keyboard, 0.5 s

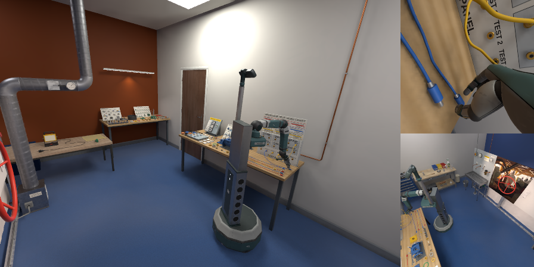R 1114 898 1802, 36 88 -30, 61 2 79, 14, tips 15 27 124, 15 68 125, 6 43 74. Base. Camera 1711, 2 28 96, 100 -5 0

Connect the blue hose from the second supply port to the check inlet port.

> d8 f17 s1 x1
